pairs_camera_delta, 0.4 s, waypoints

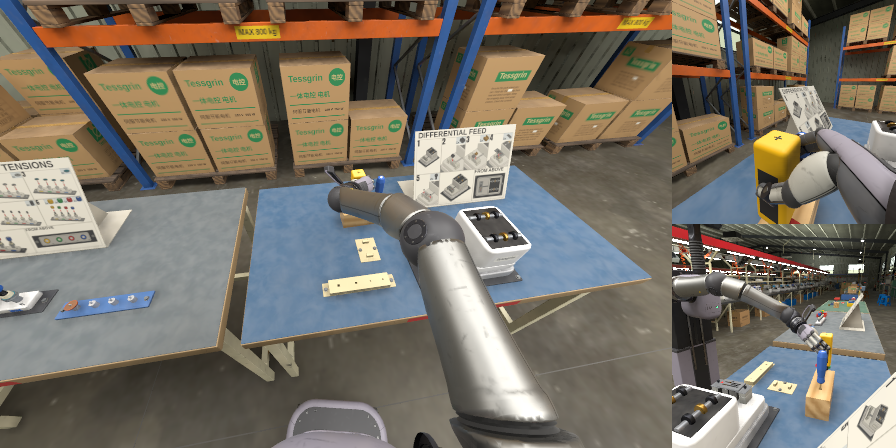R 74 -139 765, -14 -16 98, 93 -35 8, 38, tips 15 14 106, 18 66 106, 3 64 107, -11 61 103. Base. Camera 654, 0 -67 -74

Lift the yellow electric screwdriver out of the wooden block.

position x=+0 y=+0 z=+0 grip=-16 thumb thumb_x=+1 thumb_y=+33 thumb_z=-7 index index_x=+0 index_y=-11 index_z=-1 middle middle_x=+0 middle_y=-17 middle_z=-5 ring ring_x=+1 ring_y=-15 ring_z=-3 | base forward=+0 left=+0 turn_left=+0.0
